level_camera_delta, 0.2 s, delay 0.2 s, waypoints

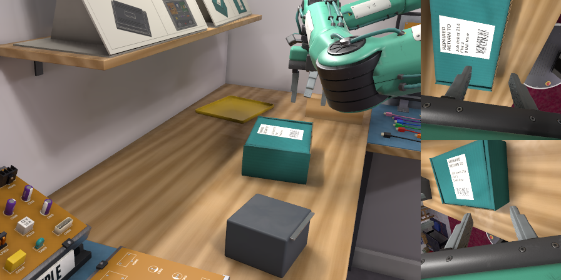R 295 307 1233, -25 81 -52, 14 56 81, 60. L 253 285 1052, 0 100 1, 97 0 -25, 60. Base. Camera 468, 2 36 93, 100 -5 0

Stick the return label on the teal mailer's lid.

R518478515500500500499 L518468443499500500500 B500500500
